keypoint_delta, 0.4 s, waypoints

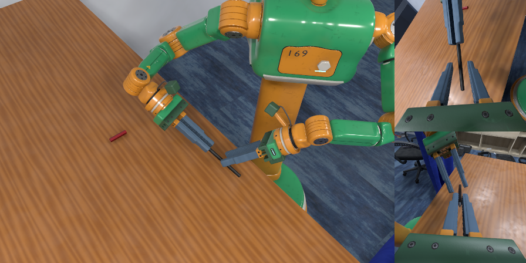R 40 799 603, 75 45 -48, -56 5 -83, 7. L 94 820 577, -81 58 7, 35 38 86, 30. Camera 894, 2 78 63, 100 -2 0

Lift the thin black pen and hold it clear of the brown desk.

R500500500496500494505500506 L489511500497496503498497503
